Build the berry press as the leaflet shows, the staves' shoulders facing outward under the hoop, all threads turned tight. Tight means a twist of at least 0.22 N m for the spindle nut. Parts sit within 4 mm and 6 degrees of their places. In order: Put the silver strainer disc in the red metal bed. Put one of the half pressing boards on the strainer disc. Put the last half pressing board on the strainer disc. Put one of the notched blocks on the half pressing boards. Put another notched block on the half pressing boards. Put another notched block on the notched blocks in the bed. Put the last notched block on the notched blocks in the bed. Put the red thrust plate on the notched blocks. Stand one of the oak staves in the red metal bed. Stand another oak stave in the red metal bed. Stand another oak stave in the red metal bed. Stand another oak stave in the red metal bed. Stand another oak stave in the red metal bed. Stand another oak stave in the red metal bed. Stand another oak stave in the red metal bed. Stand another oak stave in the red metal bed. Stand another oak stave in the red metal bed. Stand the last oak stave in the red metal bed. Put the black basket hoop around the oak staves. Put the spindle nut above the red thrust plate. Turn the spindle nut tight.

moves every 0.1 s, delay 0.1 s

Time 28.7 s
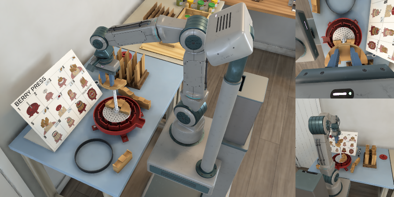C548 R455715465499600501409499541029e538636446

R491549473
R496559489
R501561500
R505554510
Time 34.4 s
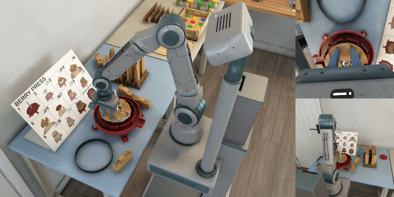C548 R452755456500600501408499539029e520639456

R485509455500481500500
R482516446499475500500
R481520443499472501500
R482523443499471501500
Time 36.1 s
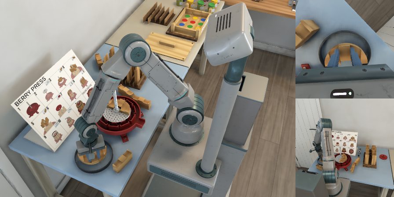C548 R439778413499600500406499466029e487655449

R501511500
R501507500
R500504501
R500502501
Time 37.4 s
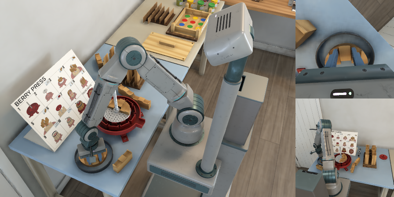C548 R439783413499600500406499465037e484657448

R499481500
R500481500500500500503
hold
R500498501
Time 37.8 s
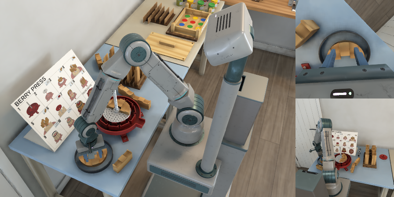C548 R439776413499600500406499466050e488654449

R500503501
hold
hold
hold
R500512500
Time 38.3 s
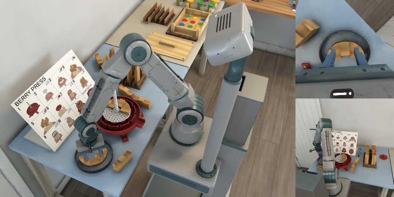C548 R439776414499600500406499465050e488654449

R500522500
R500520500
R500509499
R500502500
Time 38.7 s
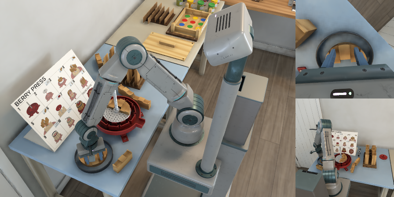C548 R439783414500600500406500465050e484657448

R500501500500500500460
R500501500500500500460
R501500500500500500467
hold
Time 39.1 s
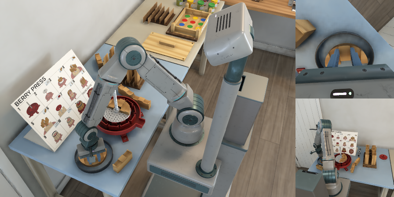C548 R439783413499600500406499465029e484657448

R500499500
R500490501500501500500
R501479503500503500500
R504465513500509500500
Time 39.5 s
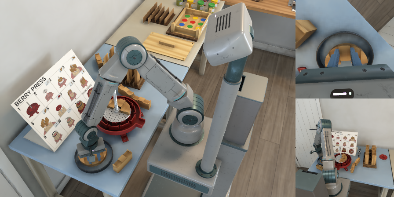C548 R439781414499600500406499466029e485657448

R508458524500515500500
R511457537500521500500
R514461545500524500500
R515465551500525500500
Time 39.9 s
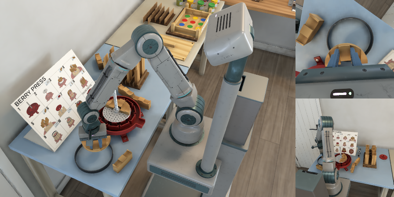C548 R442765425499600500401499489029e499648452

R517468553500525499500
R517472552500524499500
R516478550500522500500
R515490543500518500500
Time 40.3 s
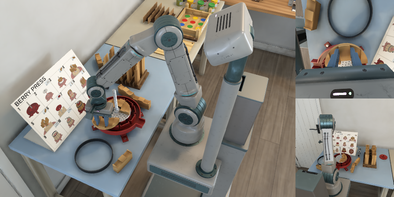C548 R449752446499600500403499523029e516640454

R513502533500514500500
R508512520501509499500
R503514510501506499500
R501510502
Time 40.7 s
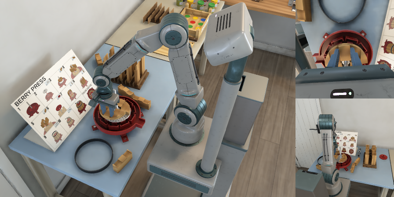C548 R453753458499600500408500540029e522639455

R500504500
hold
hold
R503501506500500501500
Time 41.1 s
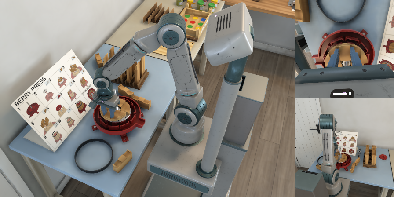C548 R453755458500600500409500542029e520639456

R505503512500501501500
R506503514
R505504510
R503507505
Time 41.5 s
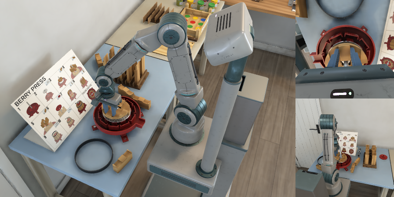C548 R455756462499600500409499542029e521639457

R501511502
R499513500
R500511499
R501508500
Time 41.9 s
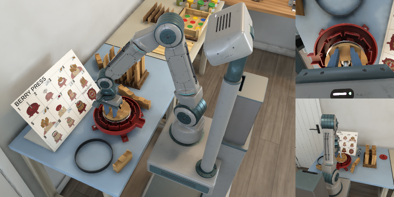C548 R455761463499600500409499542029e518640459

R500505501
hold
R500500500
hold
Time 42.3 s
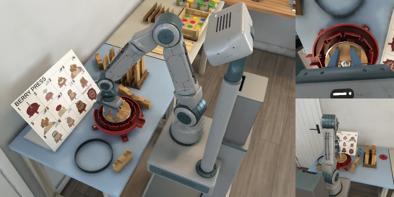C548 R455763463499600500409499542029e516641459

hold
R500486500
R499473498
R496476490
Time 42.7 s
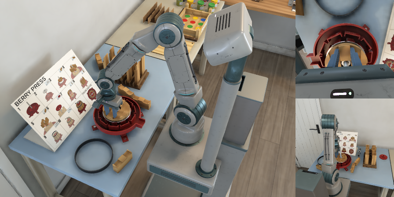C548 R455759463499600500409499543029e518640459

R492491483
R492500486
hold
hold
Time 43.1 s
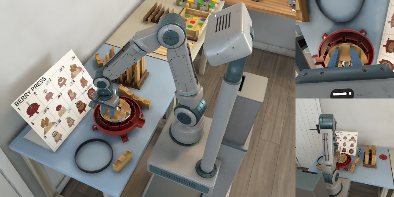C548 R453755458499600500409499542029e520639456

hold
R503501506
R506503512
R507504514
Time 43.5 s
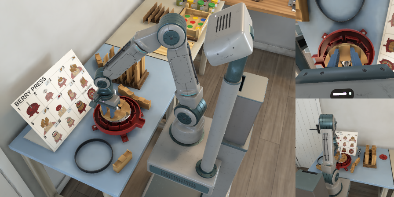C548 R454756459499600500409499542029e520639456

R505504511
R503507505
R501511502
R500513500
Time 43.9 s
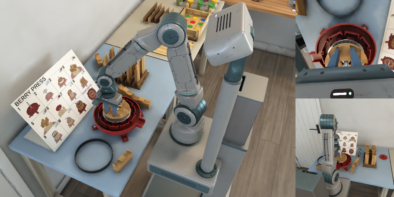C548 R455758463499600500409499542029e520639457

R500511500
R500508500
R500504500
R500502500
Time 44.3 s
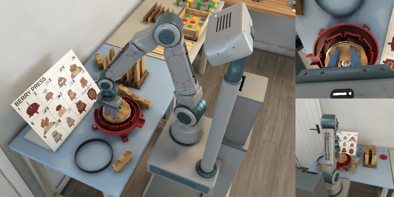C548 R455762463499600500409499542029e517640459

hold
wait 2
R500500500500500501510
R500500500500500501508
R500500500500500500500
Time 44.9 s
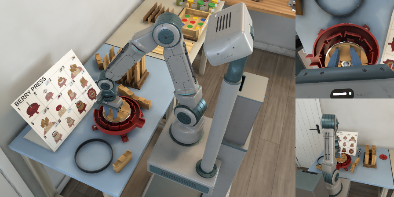C548 R455763463498600500409499542039e517641459

hold
R500495499
R501487497
R502484487500501500500
